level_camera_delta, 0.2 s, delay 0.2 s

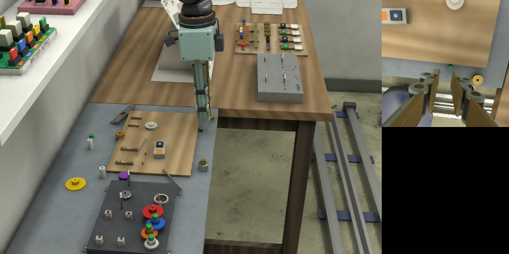R 32 687 1184, 8 100 -4, 13 3 99, 23. Base. Camera 759, 0 53 85, 100 0 0

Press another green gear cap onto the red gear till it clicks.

R502523507503497499500 B500500500
